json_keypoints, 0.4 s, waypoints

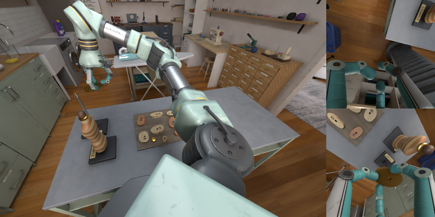R 557 -325 315, 5 10 -99, 48 87 12, 37, tips 0 -14 129, 30 14 138, -29 13 135. L 510 142 325, 0 0 -100, 0 -100 0, 9, tips 0 0 146, 17 -9 108, -16 -9 108. Base. Head -59 42. Camera 71 -73 599, 38 -63 -67, -85 -52 0
{"right": {"points": [551.2, -337.8, 434.2, 543.5, -350.0, 311.7, 570.7, -300.6, 318.2], "thumb": [0.0, -14.5, 129.0], "index": [30.3, 13.7, 137.6], "middle": [-28.9, 12.6, 135.4]}, "left": {"points": [510.5, 141.8, 444.6, 510.3, 127.3, 324.6, 510.3, 156.7, 324.6], "thumb": [0.0, 0.3, 146.4], "index": [16.6, -9.5, 108.4], "middle": [-16.2, -9.5, 107.9]}, "base": [0.0, 0.0, 0.000], "head": [-1.026, 0.735]}

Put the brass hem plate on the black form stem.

{"right": {"points": [580.4, -300.7, 437.4, 576.7, -307.1, 315.7, 597.4, -270.0, 320.6], "thumb": [0.0, -14.6, 129.2], "index": [19.6, 11.8, 134.0], "middle": [-18.3, 11.1, 131.3]}, "left": {"points": [510.5, 142.4, 444.4, 510.4, 128.0, 324.4, 510.4, 157.0, 324.4], "index": [16.5, -9.8, 108.2], "middle": [-15.9, -9.2, 108.4]}, "base": [0.2, 0.1, 0.000]}
